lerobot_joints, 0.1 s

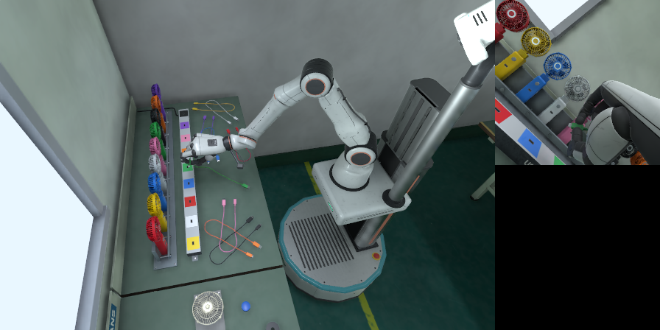R joints 28 31 119 -10 -60 16, 733 -236 123, 64 -21 -74, 76 7 64, 0, tips 24 54 154, 26 81 156, 9 64 89, -14 61 79, -31 59 72. Torso joints 479. Base. Camera 675 661 1137, -15 -62 -77, -97 24 -1
{"j1.pos": 27.7, "j2.pos": 31.4, "j3.pos": 118.8, "j4.pos": -9.9, "j5.pos": -59.6, "j6.pos": 16.3, "grip.pos": 0, "thumb_x.pos": 24.4, "thumb_y.pos": 53.7, "thumb_z.pos": 153.8, "index_x.pos": 25.8, "index_y.pos": 81.2, "index_z.pos": 155.8, "middle_x.pos": 9.2, "middle_y.pos": 63.9, "middle_z.pos": 88.7, "ring_x.pos": -14.1, "ring_y.pos": 60.8, "ring_z.pos": 79.3, "little_x.pos": -31.2, "little_y.pos": 59.4, "little_z.pos": 72.3, "t1.pos": 479.4, "forward.pos": 0.0, "left.pos": 0.0, "turn_left.pos": 0.0}

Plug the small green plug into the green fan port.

{"j1.pos": 24.5, "j2.pos": 31.4, "j3.pos": 119.1, "j4.pos": 4.6, "j5.pos": -58.3, "j6.pos": 10.7, "grip.pos": 0, "thumb_x.pos": 26.4, "thumb_y.pos": 66.5, "thumb_z.pos": 147.9, "index_x.pos": 28.0, "index_y.pos": 68.4, "index_z.pos": 149.0, "middle_x.pos": 9.2, "middle_y.pos": 63.2, "middle_z.pos": 88.9, "ring_x.pos": -14.3, "ring_y.pos": 61.1, "ring_z.pos": 78.7, "little_x.pos": -30.1, "little_y.pos": 58.7, "little_z.pos": 73.2, "t1.pos": 479.4, "forward.pos": 0.0, "left.pos": 0.0, "turn_left.pos": 0.0}
